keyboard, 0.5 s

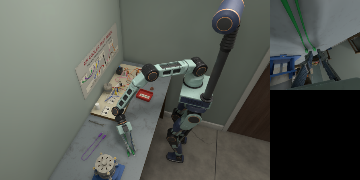R -45 1211 606, 34 61 -72, 90 0 43, 22. Base. Camera 1245, -1 72 69, 100 2 0

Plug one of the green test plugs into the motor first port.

> f11
